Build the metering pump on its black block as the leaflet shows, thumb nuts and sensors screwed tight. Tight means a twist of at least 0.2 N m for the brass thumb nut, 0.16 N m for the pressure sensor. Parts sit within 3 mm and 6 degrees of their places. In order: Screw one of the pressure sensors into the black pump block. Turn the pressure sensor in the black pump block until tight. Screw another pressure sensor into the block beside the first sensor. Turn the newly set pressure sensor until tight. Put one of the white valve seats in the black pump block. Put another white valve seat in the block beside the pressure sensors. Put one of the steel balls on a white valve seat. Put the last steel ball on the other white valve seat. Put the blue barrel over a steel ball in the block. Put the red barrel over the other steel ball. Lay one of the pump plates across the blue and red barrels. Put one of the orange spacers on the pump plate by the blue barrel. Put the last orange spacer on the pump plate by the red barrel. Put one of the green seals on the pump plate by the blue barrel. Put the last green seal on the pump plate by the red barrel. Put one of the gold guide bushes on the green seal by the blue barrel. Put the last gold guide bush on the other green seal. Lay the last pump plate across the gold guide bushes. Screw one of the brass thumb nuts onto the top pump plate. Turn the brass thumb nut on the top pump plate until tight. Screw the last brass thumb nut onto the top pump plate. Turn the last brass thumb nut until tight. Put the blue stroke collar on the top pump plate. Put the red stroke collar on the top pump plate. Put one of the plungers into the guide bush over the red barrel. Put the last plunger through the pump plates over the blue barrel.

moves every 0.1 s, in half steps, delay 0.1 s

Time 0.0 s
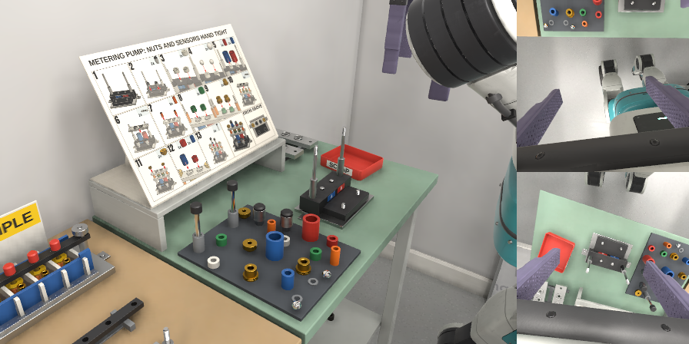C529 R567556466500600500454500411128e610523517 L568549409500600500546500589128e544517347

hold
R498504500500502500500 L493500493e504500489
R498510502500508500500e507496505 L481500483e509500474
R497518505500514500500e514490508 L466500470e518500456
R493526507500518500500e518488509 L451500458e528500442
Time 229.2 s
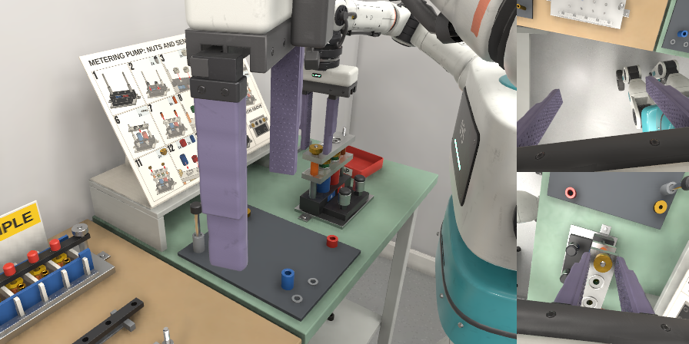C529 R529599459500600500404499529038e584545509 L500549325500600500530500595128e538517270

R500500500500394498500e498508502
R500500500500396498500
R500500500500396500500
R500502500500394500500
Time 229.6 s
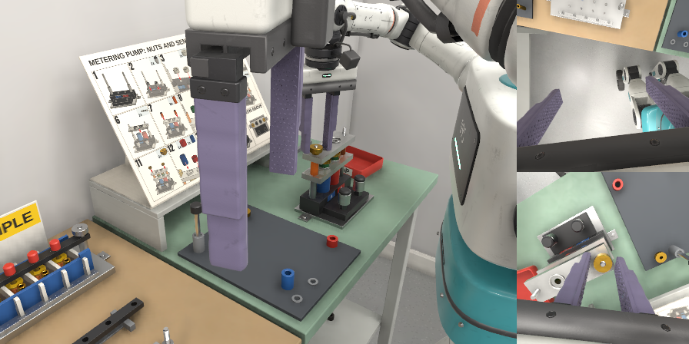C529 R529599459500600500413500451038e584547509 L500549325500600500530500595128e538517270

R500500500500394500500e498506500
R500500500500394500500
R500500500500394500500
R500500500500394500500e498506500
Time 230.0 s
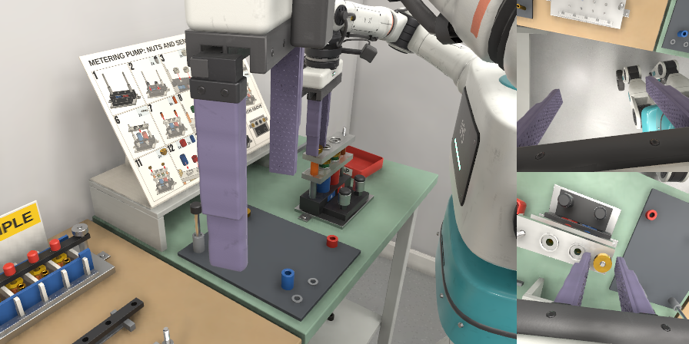C529 R530599459500600500476500403038e583549509 L500549325500600500530500595128e538517270

R500500500500394500500
R500500500500402500500
R500500500500440500500
R500500500500480500500
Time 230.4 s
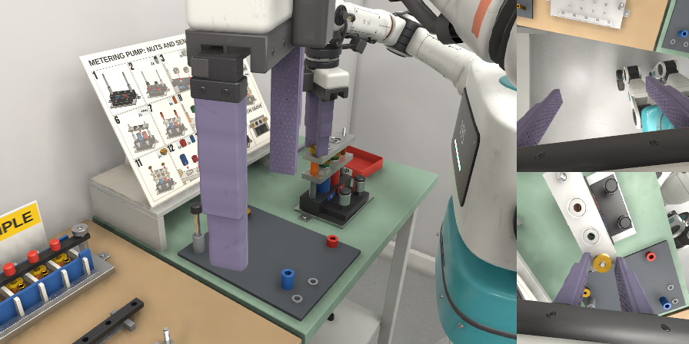C529 R529599459500600500549500413038e582551509 L500549325500600500530500595128e538517270

hold
R500500500500500500463
hold
hold
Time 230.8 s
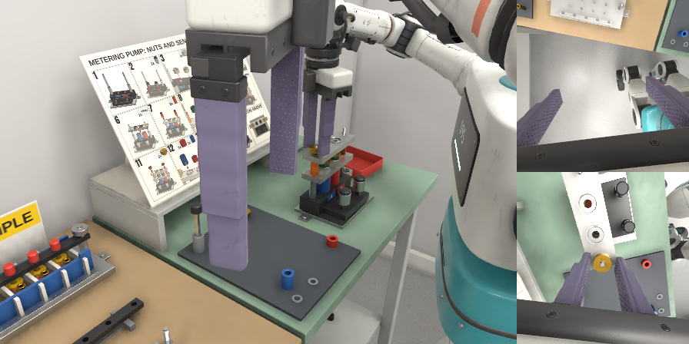C529 R530599459500600500552500415034e582551509 L500549325500600500530500595128e538517270

hold
hold
hold
R500500500500546500500
R500500500500592500500e504488499
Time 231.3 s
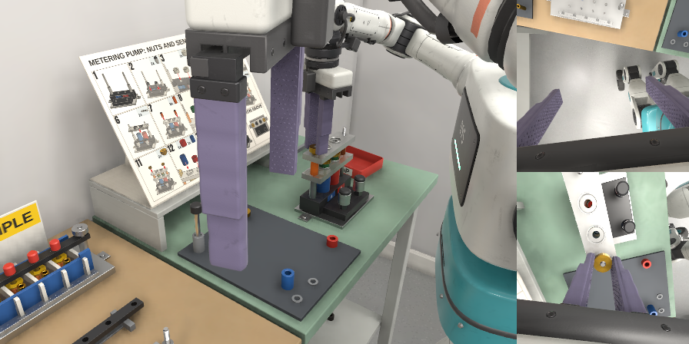C529 R529599459500600500539500408026e582551509 L500549325500600500530500595128e538517270

R500500500500604500500
R500500500500606500500
R500500500500606500500e504488499
R500500500500606500500
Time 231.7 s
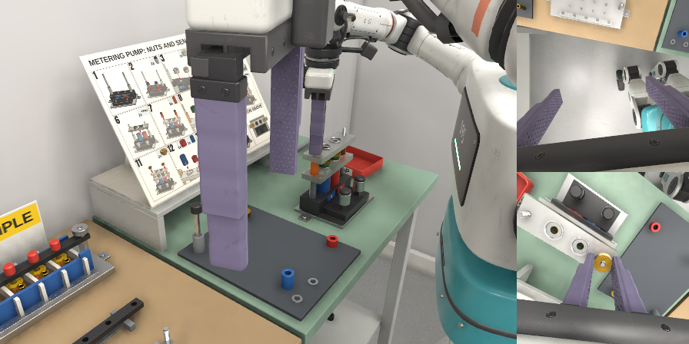C529 R529599459500600500460500408026e583548509 L500549325500600500530500595128e538517270

R500500500500606500500
R500500500500606500500
R500500500500606500500e504486497
R500500500500606500500
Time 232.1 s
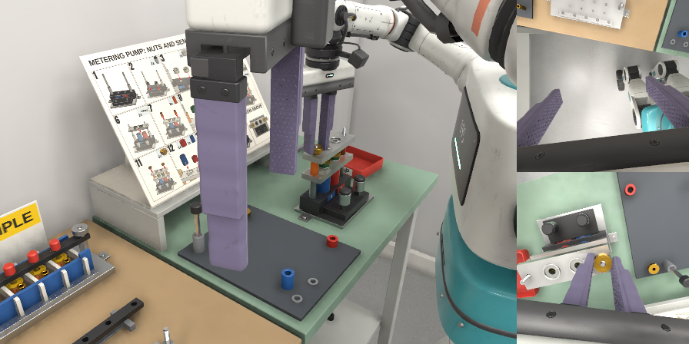C529 R529599459500600500406500466026e584546509 L500549325500600500530500595128e538517270

R500500500500606500500
R500500500500606498500
R500500500500606498500e504486499
R500500500500606500500
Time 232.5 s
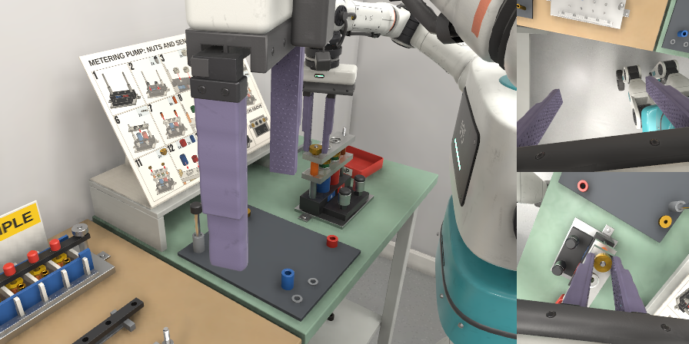C529 R529599459500600500411500546026e585544509 L500549325500600500530500595128e538517270

R500500500500606500500
R500500500500606500500
R500500500500606500500e504488497
R500500500500606500500
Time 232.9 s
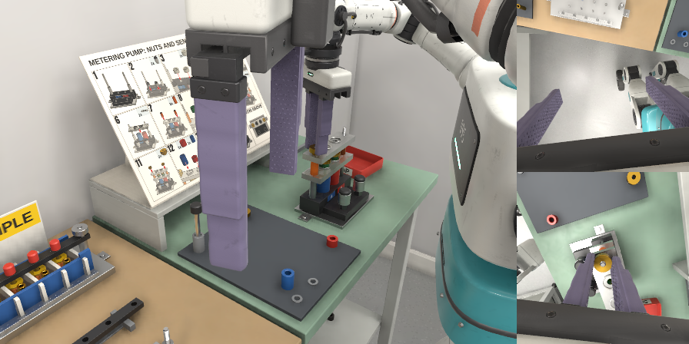C529 R529599459500600500473500596026e586542508 L500549325500600500530500595128e538517270

R500500500500606500500
R500500500500606500500e504486497
R500500500500606500500
R500500500500606500500
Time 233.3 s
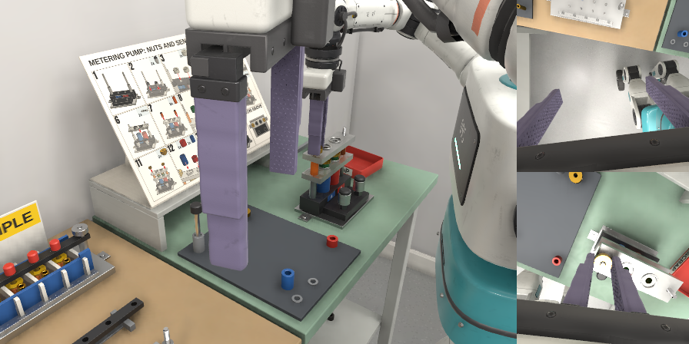C529 R529599459500600500551500586026e586539508 L500549325500600500530500595128e538517270

R500500500500606500500
R500500500500606500500e503484495
R500500500500606500500
R500500500500606500500
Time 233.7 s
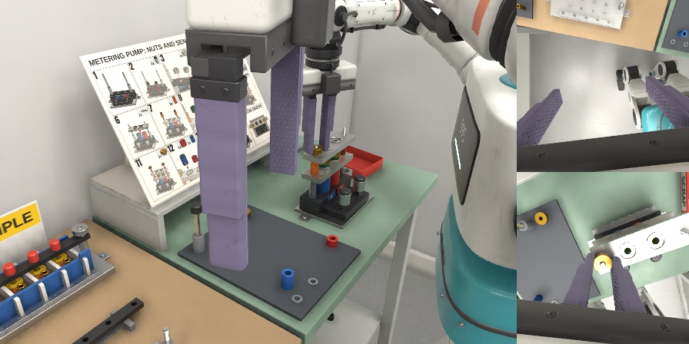C529 R529599459500600500598500521026e587537507 L500549325500600500530500595128e538517270

R500500500500606500500
R500500500500600500514e503486495
R500500500500562500511
hold
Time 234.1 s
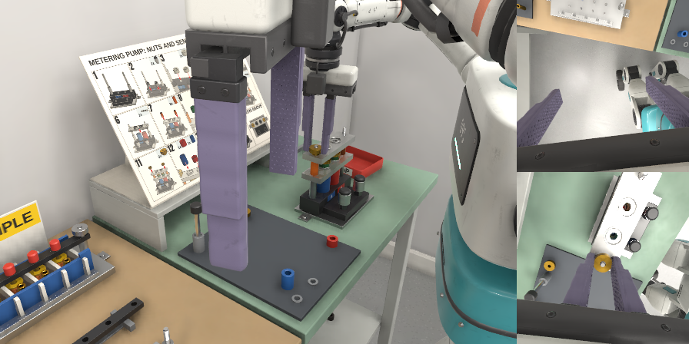C529 R529599459500600500590500455026e588534507 L500549325500600500530500595128e538517270

hold
R500500500500500500500
hold
R500500500500492500500
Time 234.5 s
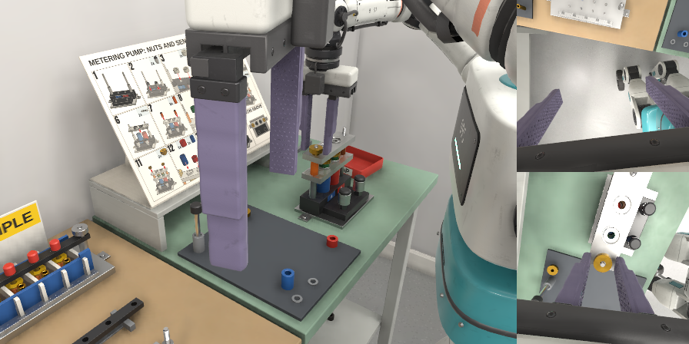C529 R529599459500600500589500454037e588534507 L500549325500600500530500595128e538517270

R500500500500454500500
R500500500500414500500
R500500500500398500500
R500500500500394500500e496508501
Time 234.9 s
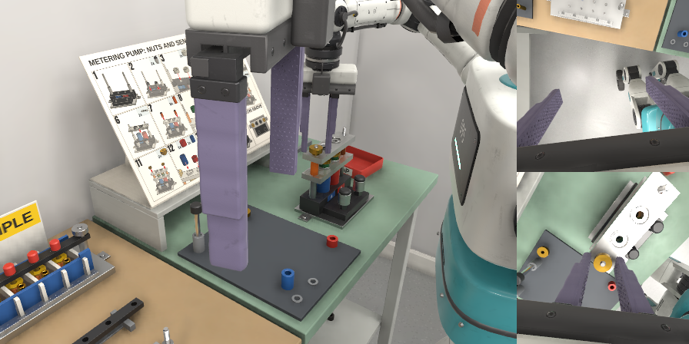C529 R529599459500600500600500507037e587537507 L500549325500600500530500595128e538517270

R500500500500394500500
R500500500500394500500
R500502500500394500500
R500500500500394500500e498506500
